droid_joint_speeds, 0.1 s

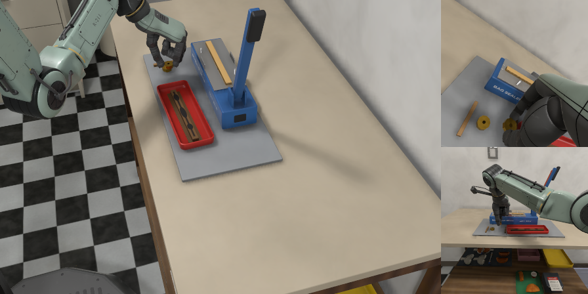R joints -52 13 94 -31 -92 60, 480 362 70, -5 1 -100, 97 -23 -5, 10, tips 19 35 149, 21 74 150, 9 54 76, -13 51 68. Torso joints 711. Camera 263 -754 838, 22 69 -69, 95 -31 -1

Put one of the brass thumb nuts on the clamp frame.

[0.16, 0.09, 0.33, 0.05, -0.26, -0.37, 1.00, 0.000, 0.000, 0.000, 0.000, 0.000, 0.000, 0.000, 0.000, 0.000, 0.000, 0.000, 0.000, -0.001]
